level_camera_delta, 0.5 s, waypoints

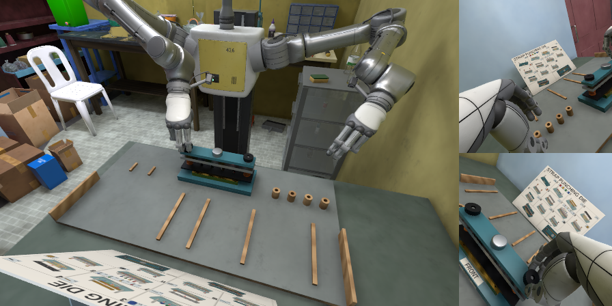R -122 392 526, 0 100 0, 2 0 -100, 18, tips 16 33 134, 25 70 135, 5 65 134, -10 44 62. L 299 365 473, -37 93 -8, 50 27 82, 37, tips 14 -24 134, 25 -77 135, 7 -77 135, -11 -43 71. Base. Camera 517, 1 63 78, 100 -2 0

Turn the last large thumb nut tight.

R503500499499522500486t504540480i497479492m501484492r499502498 L500500500500500500501t500500500i501500500r500500500 B500500500
